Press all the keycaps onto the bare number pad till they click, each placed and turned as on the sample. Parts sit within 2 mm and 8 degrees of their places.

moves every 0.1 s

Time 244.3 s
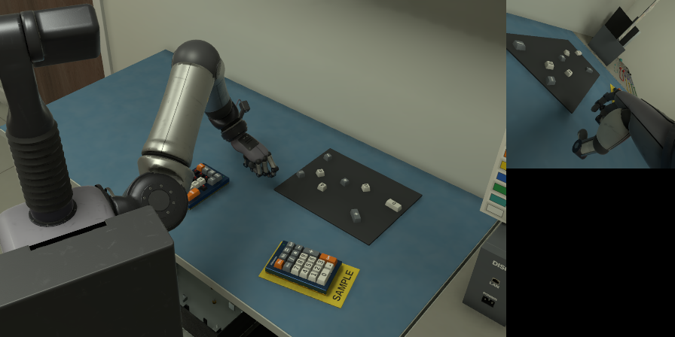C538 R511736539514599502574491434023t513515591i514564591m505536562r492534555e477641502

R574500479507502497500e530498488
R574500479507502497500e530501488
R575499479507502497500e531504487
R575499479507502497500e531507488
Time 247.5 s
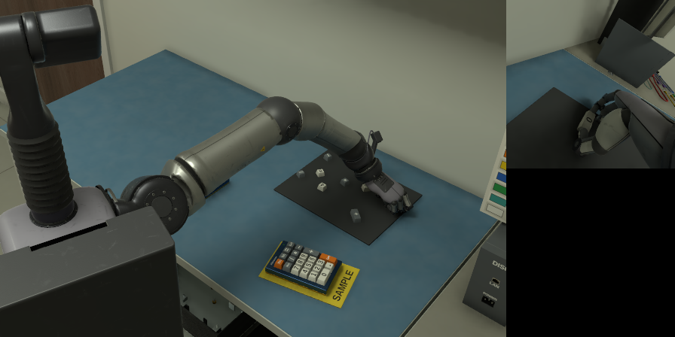C538 R587746523525594524568500427020t514516590i514560591m505536561r492534554e513662488

R499496500r500500497
R498492500m500500498
R494485500m500500498r500500498
R488480500
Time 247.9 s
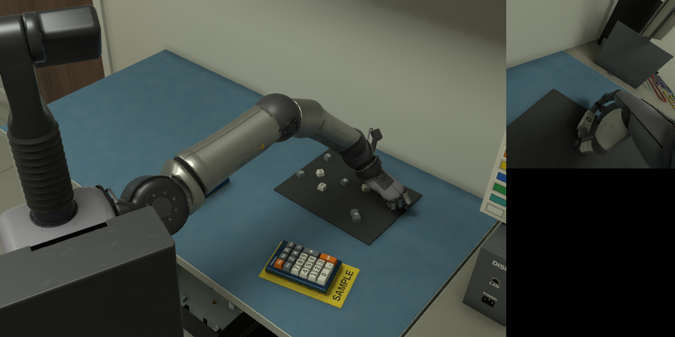C538 R586744523525594524569500427019t514517591i514560592m505536558r492534552e512660488

R474477502r500501499
R460477503500499500500
R444480504e464458514
R432484505499498500500
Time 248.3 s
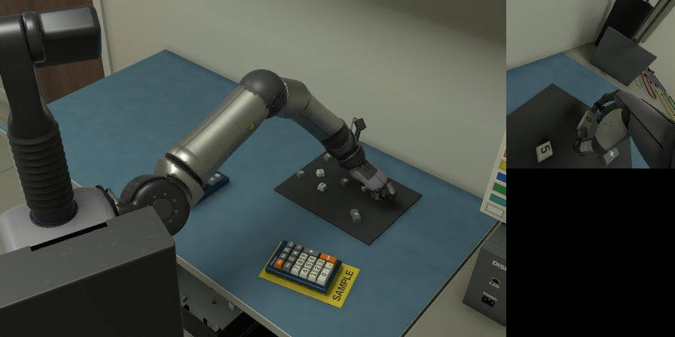C538 R574737524525594524569501428019t514517591i514560592m505536558r492535551e505649490

R425490505
R421495505499499500500
R420498506500499500500
R420499506500498500500
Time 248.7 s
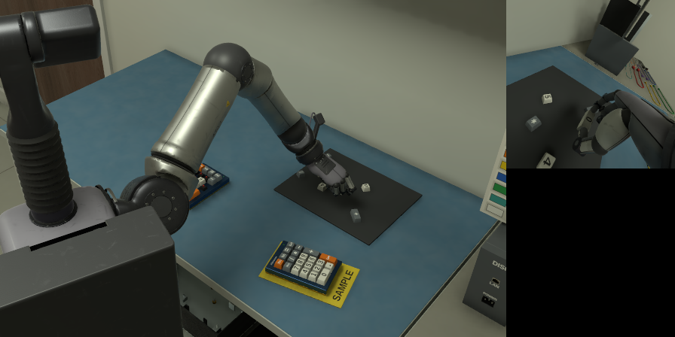C538 R550735526525594524570500429019t514517591i514560592m505536558r492535551e491639495

R420500506e453483510
R420500506e454486508
R420500506499498501500e455488506
R421500506
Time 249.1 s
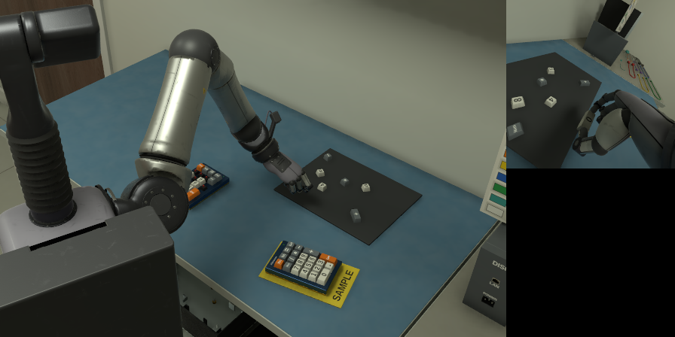C538 R526735528524594525572500430019t514517591i514560592m505536558r492535551e476633497

R421500506
R421500506500499500500
R421500506500498500500
R421500506
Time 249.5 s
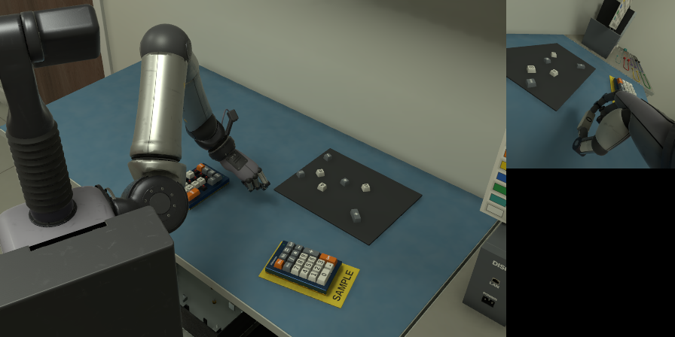C538 R501735529524594525573500431019t514517591i514560592m505536558r492535551e463631498

R421500506500498501500e463500499
R421500506
R421499506500498500500
R422500506
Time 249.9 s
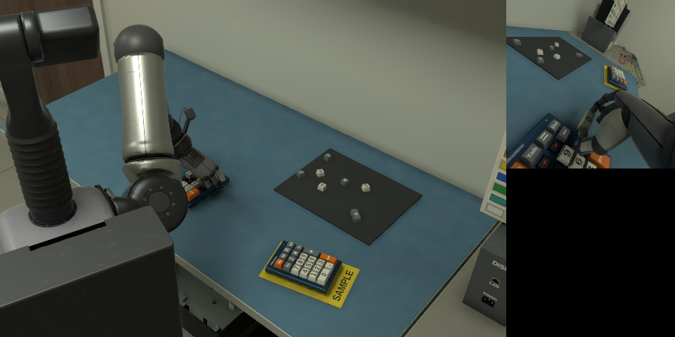C538 R477735531524594526574500433019t514517591i514560592m505536558r492535551e452631497

R431502505
R443505504500499501500
R461506502
R475506501500499501500
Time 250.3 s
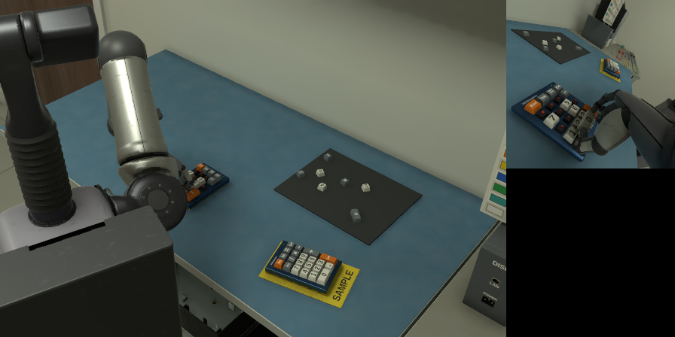C538 R460737533523594526575500433019t514517591i514560592m505536558r492535551e443634497

R486504500t499501500
hold
hold
hold
hold
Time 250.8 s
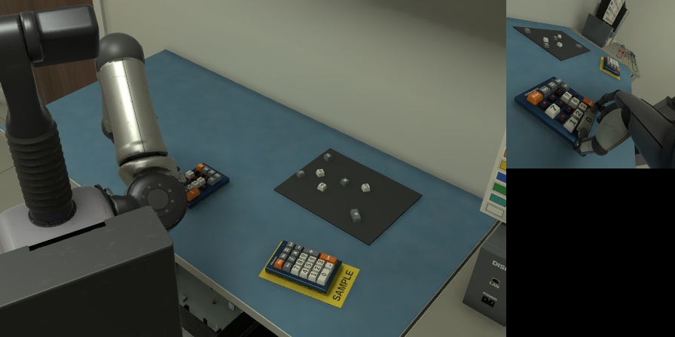C538 R457738533523594526575500434019t513517591i514560592m505536558r492535551e442636498

R499501499500501500500
R499503500500502500500i500497499
R499505500
R499506500
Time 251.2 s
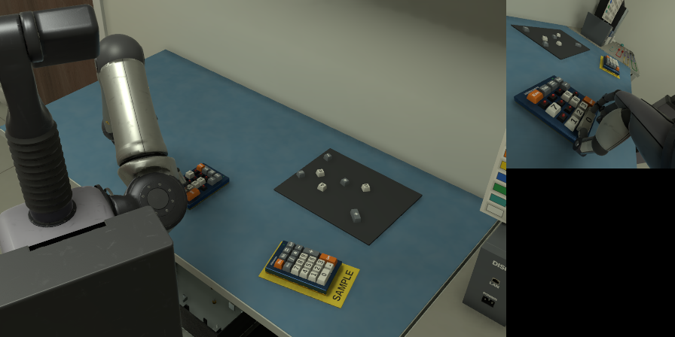C538 R457739533523594525574500433019t513517591i514560592m505536558r492535551e442637499

R499505499t500500499m500500501r500499501e495504501
R499504499i500498499
Rt500501500i500499500m500500501r500500501
Rt500500501i500501500m500500499r500501499
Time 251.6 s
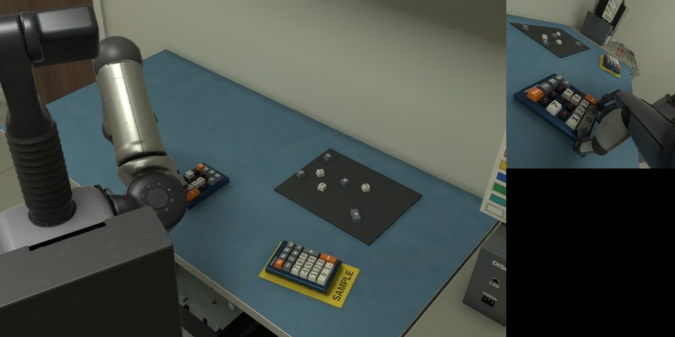C538 R457740533523594525574500432019t513516591i514560591m505536559r492534552e441638499

R500500499t500498500i500503500m500500499
Rt500497500
hold
R500499498t500499500i500503501
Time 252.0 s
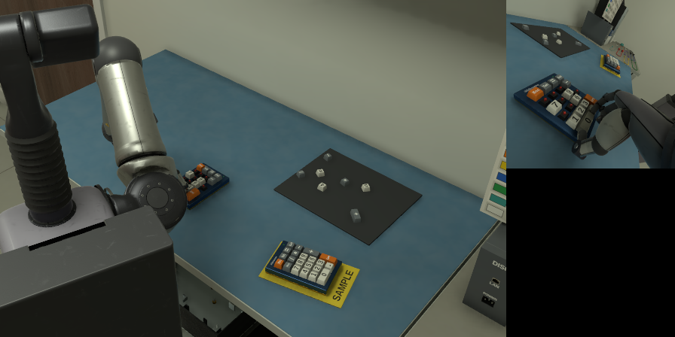C538 R457740533523594525574500432023t513513591i514561591m505536558r492535551e440638499

R499497497i499503501
R497495497
R497495497i499503501
Rt500501500m500500501r500500501
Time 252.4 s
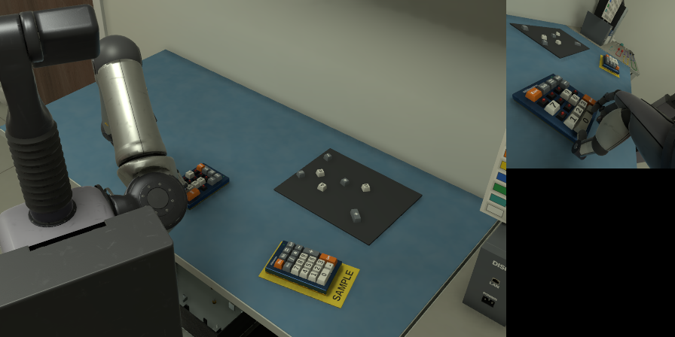C538 R456739532523594525574500432024t513513591i513564592m505536558r492535551e440637498

Ri500501500m500500503r500499503
Rt500501499i500499499
Rm500500503r500499503
Ri500499500
R500499499499500500500t500504500i500496500r500500502
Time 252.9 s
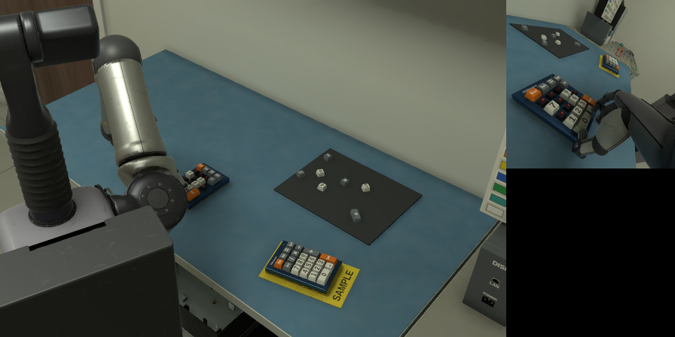C538 R456739532523594525574500432023t514515590i513564591m505536561r492534555e440637498

R502499498494500503500t501510500i501495500r500500501
R504498497487501505500i501495500
R506498497482501507500i501495500
R507498497480502508500t500499500i500495500e533511514
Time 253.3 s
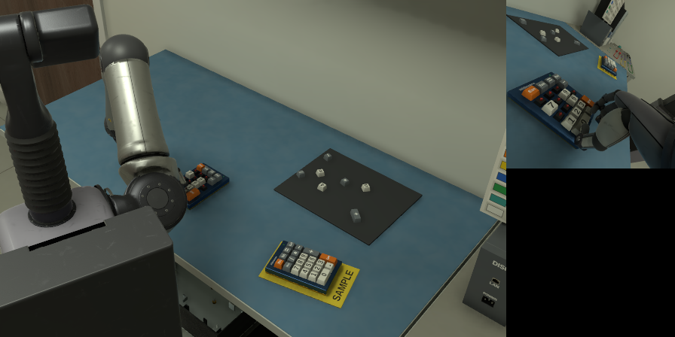C538 R457739531520597515573496432011t514524591i514558591m505536562r492534555e445638500

R507499496479502509500t500498500e536514514
R506499496480502508500t500499500e533515513
R505499497485501506500t500499500i500499500
Rt500501499i500497499m500500499r500500498
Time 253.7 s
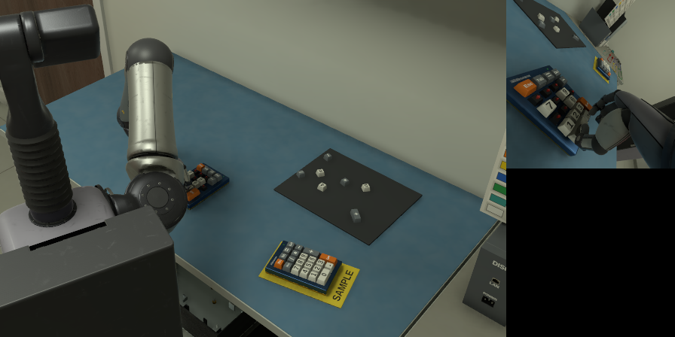C538 R459739530511599494573487433010t514522591i515555591m505536562r492534555e455642504

Rt500501500i500499500m500500501r500499500
Rt500503499i500498499m500500499r500500499
R499502499t500501500i500500501m500500501r500500501
R499506499t500501500i500501500
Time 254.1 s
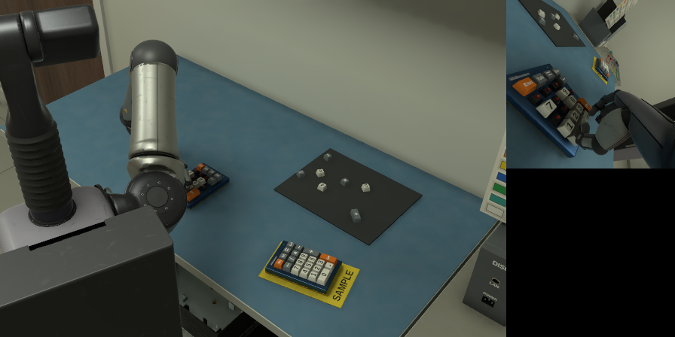C538 R459739530510599491573486433008t514524590i515553591m505536561r492534555e456643505

R499511500i500501501
R499513500i500501500
R500513499
hold
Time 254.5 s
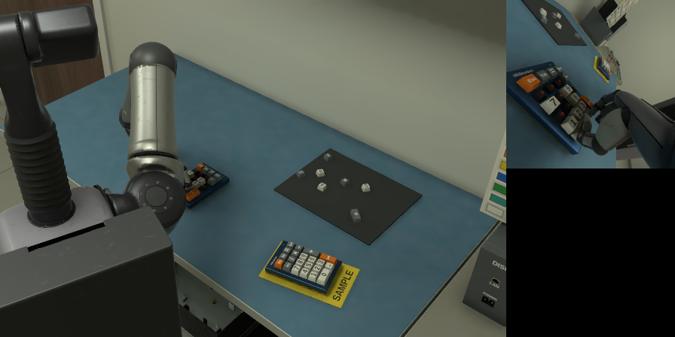C538 R459741530510599491573487433006t514527587i515554591m505536562r492534555e455644506

hold
R501510498t500497504
hold
Rt500496505i499500501
R501508498t500496506
R501500498t500495506i499500502
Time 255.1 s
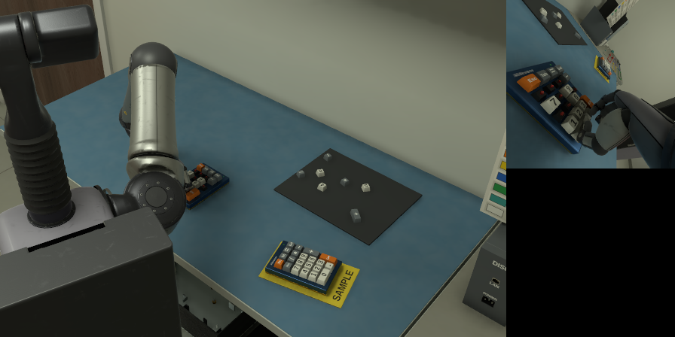C538 R459741530510599492573487433006t514527587i515554591m505536562r492534555e456644506

R503491499
R511486501499496500500t500494506
R520484504500492500500t500494506
R534487507501485501500t500499501i500500499
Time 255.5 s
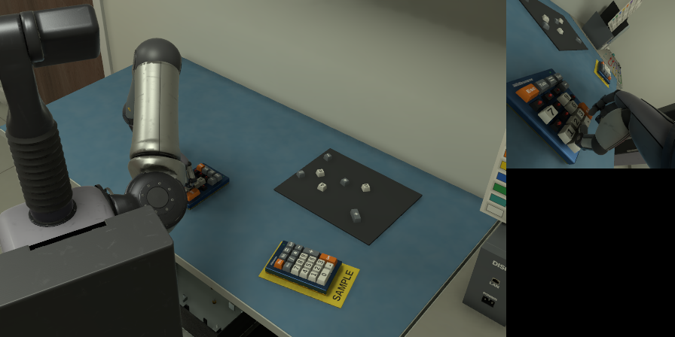C538 R462737531510599492576487437012t514521594i514555593m505536562r492534555e458641504

R545492509501481501500t500502498e519485492
R553496511501477502500t500503496e522487492
R557498512501476502500e524488491
R558498513502475502500e527489490
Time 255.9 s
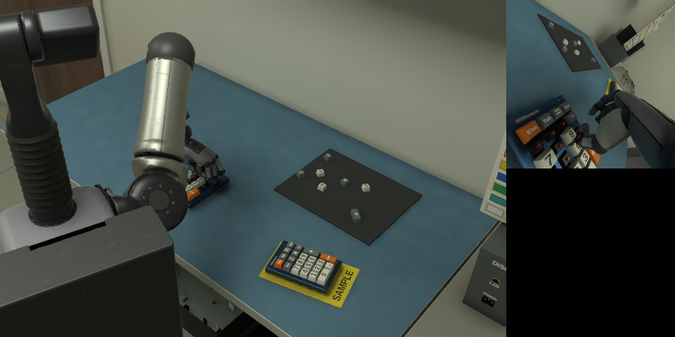C538 R479736535509599495589490456009t515524591i514555592m505536562r492534555e464637502

R559499513502475502500e528491490
R559499513501475503500t500501500e529492489
R559499513501475503500
R558499513501475503500
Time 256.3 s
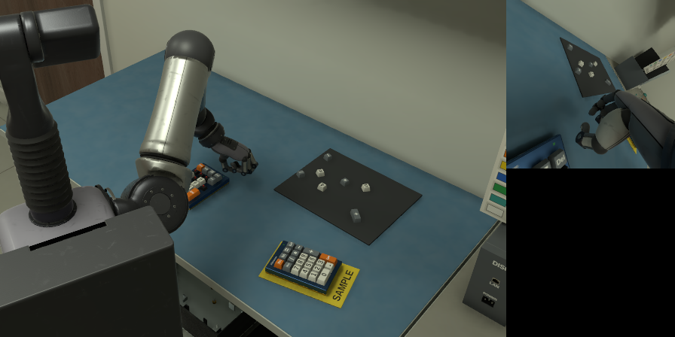C538 R497736540506600499598493481008t515525591i514555592m505536562r492534555e473635499

R558499513501475502500
R558499513500474502500
R559499513500474502500
R559501513500475503500
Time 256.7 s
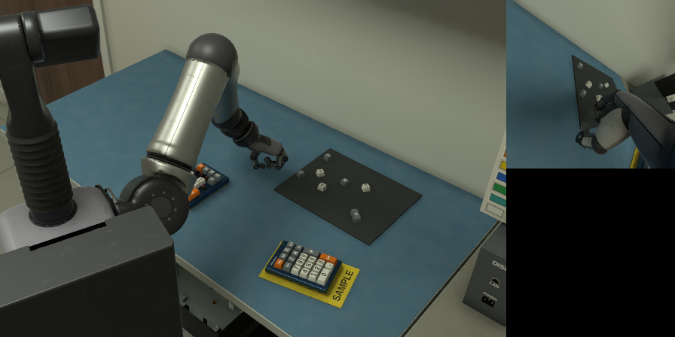C538 R515736545504600500600497509008t515525591i514555592m505536562r492534555e484634495

R558505513500476503500
R551508511500478502500
R542511509500482501500
R529510506500487501500
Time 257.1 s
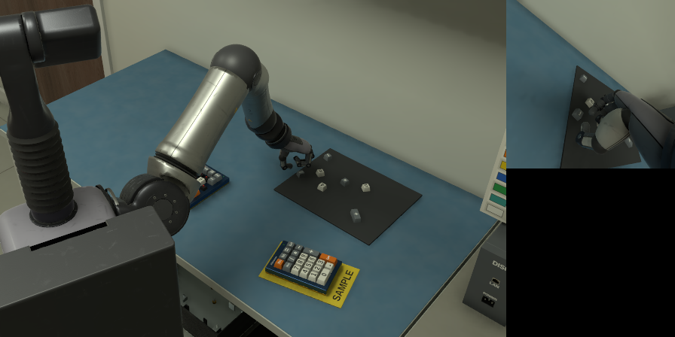C538 R531739549501600500595499531008t515525591i514555592m505536562r492534555e494638492

R518509504500492501500
R510506502
R504504501
hold
